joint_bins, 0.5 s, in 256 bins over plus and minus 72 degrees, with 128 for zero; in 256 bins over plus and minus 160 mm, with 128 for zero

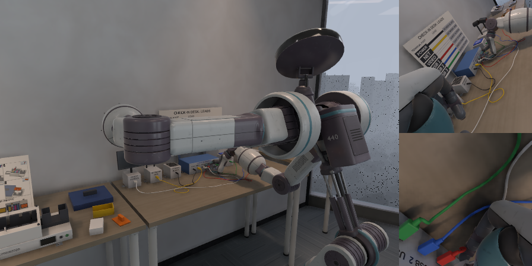R joints 53 2 0 79 37 -80 163, 907 -105 845, 82 54 -20, -37 23 -90, 0, tips 15 45 153, 25 69 156, 9 56 78. L joints 91 93 -70 107 -57 52 129, 595 492 1086, 14 -10 -98, -60 78 -17, 9, tips 24 -38 133, 26 -80 135, 9 -54 93. Torso joints 482. Base. Camera -509 935 1425, 81 -56 -18, -57 -82 0

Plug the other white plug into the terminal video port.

129 128 128 127 128 128 128 0 128 128 128 128 128 128 128 128 128 128 128 128 128 128 128 128 19 128 128 128 128 128 128 128 128 128 128 128 128 128
